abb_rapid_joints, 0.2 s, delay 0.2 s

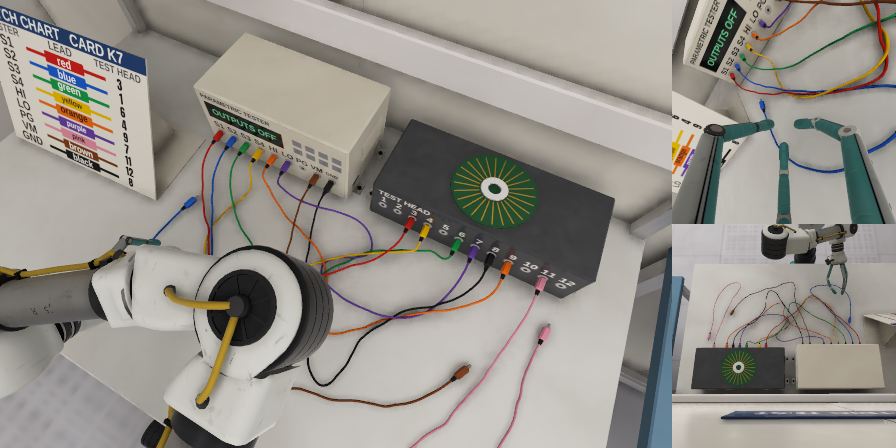R joints 115 4 -97 126 -123 91 111, 458 138 67, 71 18 -68, -66 -17 -73, 35, tips 0 -24 200, 21 12 200, -21 12 199. Torso joints 254. Base. Camera 386 -288 724, 40 21 -89, 47 -88 0
MoveAbsJ [115.3,3.6,-97.0,125.7,-123.3,90.8,111.2], vmax, fine, tool0;
g_MoveTo 35.2;
Set_thumb [0.0,-23.7,199.6];
Set_index [20.6,12.2,200.0];
Set_middle [-21.0,12.1,199.2];
Set_torso [254.0];
Set_base [0.0,0.0,0.0];

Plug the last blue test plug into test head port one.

MoveAbsJ [116.9,2.6,-95.3,123.0,-120.4,92.1,110.6], vmax, fine, tool0;
g_MoveTo 35.7;
Set_thumb [0.0,-24.5,199.8];
Set_index [20.5,12.2,200.1];
Set_middle [-21.2,12.1,199.1];
Set_base [0.0,0.1,0.0];
